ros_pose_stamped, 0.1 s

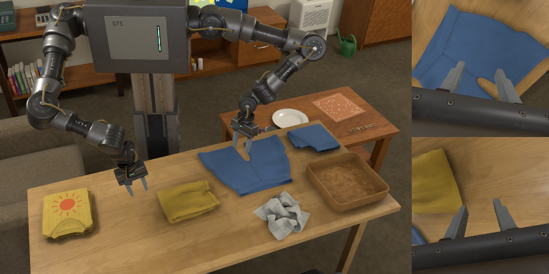R 412 -6 888, -2 17 -98, 39 -90 -17, 46. L 184 392 912, 17 -9 -98, -69 -72 -5, 55. Base. Camera 1471 269 2037, -77 -1 -64, -2 100 0
right_pose: {position: {x: 0.4124, y: -0.0065, z: 0.8883}, orientation: {x: -0.976, y: -0.200, z: -0.007, w: 0.087}}
right_gripper: {position: 0.0462}
left_pose: {position: {x: 0.1836, y: 0.3917, z: 0.9117}, orientation: {x: 0.923, y: -0.373, z: 0.096, w: 0.010}}
left_gripper: {position: 0.0554}
base: {forward: 0.0000, left: 0.0000, turn_left: 0.000}

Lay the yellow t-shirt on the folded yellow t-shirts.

right_pose: {position: {x: 0.4136, y: 0.0253, z: 0.8782}, orientation: {x: -0.977, y: -0.195, z: 0.001, w: 0.087}}
left_pose: {position: {x: 0.1837, y: 0.3916, z: 0.9121}, orientation: {x: 0.923, y: -0.373, z: 0.096, w: 0.010}}
